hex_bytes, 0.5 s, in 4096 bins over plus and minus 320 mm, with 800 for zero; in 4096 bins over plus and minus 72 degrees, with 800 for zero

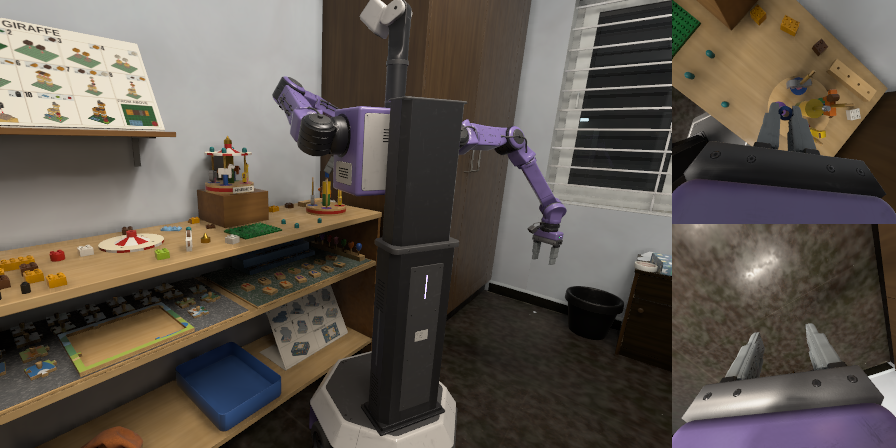R 868 469 1356, 0 100 0, -47 0 88, 60. L -28 142 1511, -46 88 10, 20 -1 98, 16. Base. Camera 1120, 1 24 97, 100 -3 0

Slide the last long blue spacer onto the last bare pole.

8008008008008008005C97E5802832800800800FFF800800800
